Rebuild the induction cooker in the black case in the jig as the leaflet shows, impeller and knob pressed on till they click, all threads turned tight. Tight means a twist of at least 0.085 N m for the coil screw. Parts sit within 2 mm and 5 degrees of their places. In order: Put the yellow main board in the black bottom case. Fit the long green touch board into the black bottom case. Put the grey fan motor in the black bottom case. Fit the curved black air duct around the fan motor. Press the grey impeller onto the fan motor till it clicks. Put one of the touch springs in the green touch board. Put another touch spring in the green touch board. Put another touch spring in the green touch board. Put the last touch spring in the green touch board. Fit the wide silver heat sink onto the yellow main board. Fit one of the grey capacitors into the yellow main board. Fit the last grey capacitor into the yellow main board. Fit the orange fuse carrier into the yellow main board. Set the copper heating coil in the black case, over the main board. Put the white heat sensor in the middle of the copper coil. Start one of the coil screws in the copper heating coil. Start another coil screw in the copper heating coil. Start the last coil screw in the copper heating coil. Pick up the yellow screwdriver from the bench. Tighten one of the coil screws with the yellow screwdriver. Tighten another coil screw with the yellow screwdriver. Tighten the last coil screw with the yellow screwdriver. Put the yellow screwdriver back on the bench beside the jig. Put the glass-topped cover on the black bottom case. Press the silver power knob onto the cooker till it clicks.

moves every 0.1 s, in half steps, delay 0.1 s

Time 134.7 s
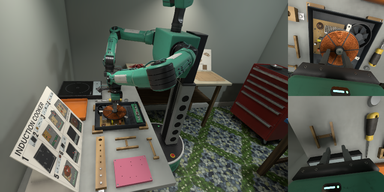C530 R442651535499600500525501403038e441559621 L469647445501600501474500597040e526554382

R503498500 L503498397
L504500398e558496480
L503498400e551492484
L503496400
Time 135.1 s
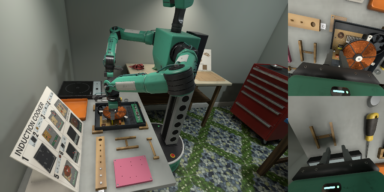C530 R442651535499600500525501403038e441560621 L469647422501600501474499597022e541553377

L503498400
L504498398
L503498397
L503498400
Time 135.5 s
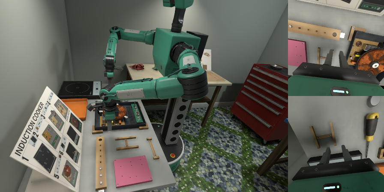C530 R442651535498600500525501403038e441559621 L470647399501600501475499597022e551555374

L503498400e516498499
L503496400
L503496400
L504498398
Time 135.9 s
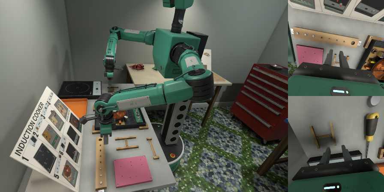C530 R442651535499600500525501403038e441560621 L470647377501600501474499597022e555555374

L503500400
L502508417e479502504
L501520441
L500520469
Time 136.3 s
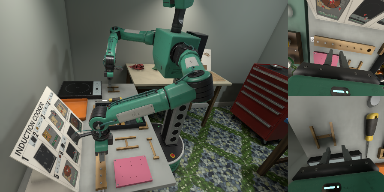C530 R442651535498600500525501403038e441560621 L470650358501600501475499597022e553556374

L503510489
hold
hold
hold
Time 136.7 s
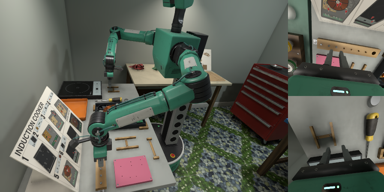C530 R442651535498600500525501403038e441560621 L470651356501600501474499597022e553557374

L500516503
L500534503
L500538503
L500534503
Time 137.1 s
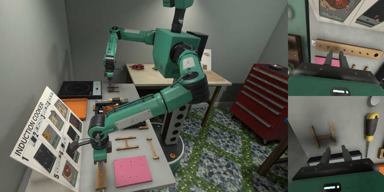C530 R442651535499600500525501403038e441560621 L470657357501600501474499597022e550559374

L503528503
L503520503
L501510504
L500500503500500500478
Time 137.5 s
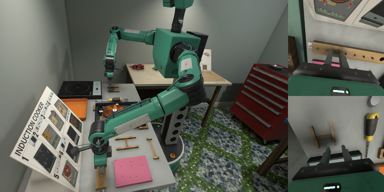C530 R442651535498600500525501403038e441560621 L470663357501600501474499597022e549561375

hold
hold
hold
L501492501
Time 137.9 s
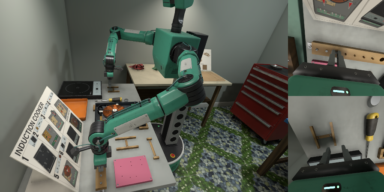C530 R442651535499600500525501403038e441560621 L470663357501600501474499597008e549561375

L503468503
L503440506
L505424526500490500500e524472493
L512426550500478500500e528470498
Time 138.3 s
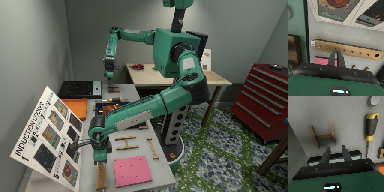C530 R442651535499600500525501403038e441560621 L470652359501600501471499596008e553557374

L517452575500466500500
L523482592501456499500
L523496601500452500500
L523498604500452500500
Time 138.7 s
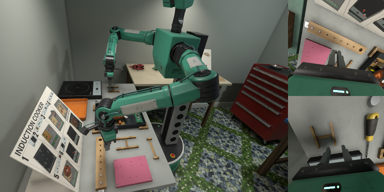C530 R442651535499600500525501403038e441560621 L474646377500600500444500583008e560555373

L523498604501452499500
L524498602501454499500e493496501
L524500602500454500500e487496501
L523498604500452500500e484498501
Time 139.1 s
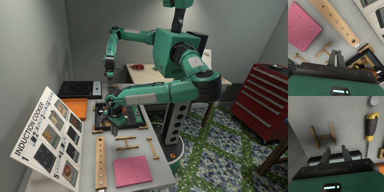C530 R442651535499600500525501403038e441560621 L479646399501600500418501558008e561555373

L524498602503452500500e477500503
L523498601501452501500
L523498601500452500500
L523500601501452499500
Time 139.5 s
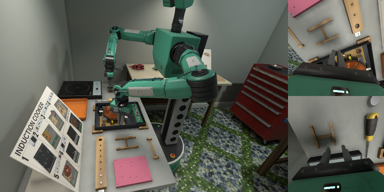C530 R442651535499600500525501403038e441560621 L484646421501600500403501525008e556555374

L521500602500452500500
L521504596500456500500e440506511
L517516572501466501500e448506512
L512526547501478501500
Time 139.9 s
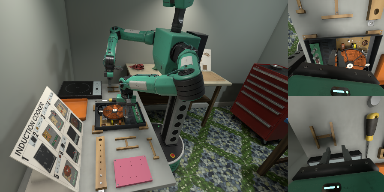C530 R442651535498600500525501403038e441559621 L489648441501600500400501493008e544556376

L507518524500490500500
hold
hold
hold
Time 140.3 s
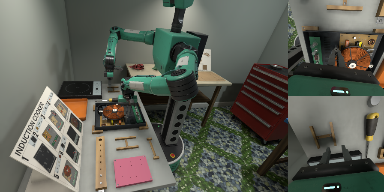C530 R442651535499600500525501403038e441560621 L489650443501600500401501489008e541558377

hold
hold
L501498499
L501500499
L500500500500498500500
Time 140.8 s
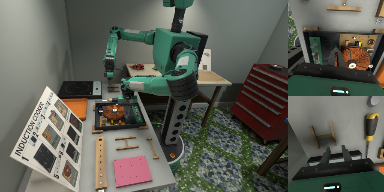C530 R442651535499600500525501403038e441560621 L489650443501600500401501489008e542558376

hold
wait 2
L503500503
L503504503
L501506501
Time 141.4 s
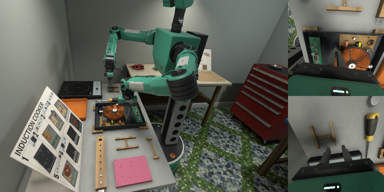C530 R442651535499600500525501403038e441560621 L489651443501600501401501488008e541558377

L501506501
L501508501
L501510501501508501500
L501506501501546501500
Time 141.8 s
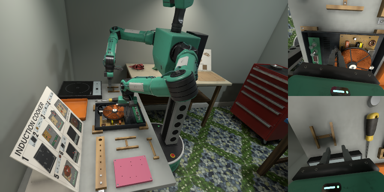C530 R442651535499600500525501403038e441560621 L489653443501600501401501489008e541559377

L501502501499584501500e484488504
L501502501500602500500
L501502501500606500500
L501502501500608500500e493504501
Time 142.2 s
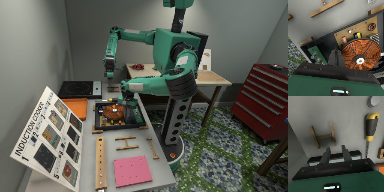C530 R442651535499600500525501403038e441560621 L489653443501600501413500549008e540557377

L501502501500608500500
L501502501500604500500
L501502501500606500500
Re500502497 L501502501500606500500e499510501
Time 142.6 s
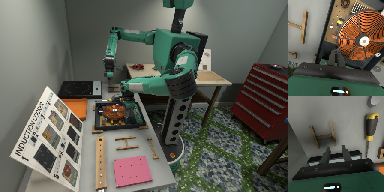C530 R442651535498600500525501403038e441560621 L489653443501600501475500597008e539556377

L501502501499608501500
L501502501500608500500
L500502503500606500500
Re500502500 L501502504500606500500e497506500
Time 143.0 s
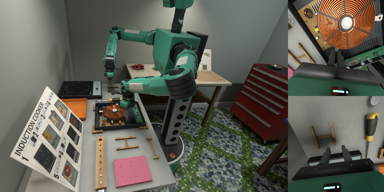C530 R442651535498600500525501403038e441560621 L489653443501600500553499585008e540557377

L503502503500606500500
L503502503500606500500
L503502503500606500500
Re500502500 L503502503500606500500e500506500
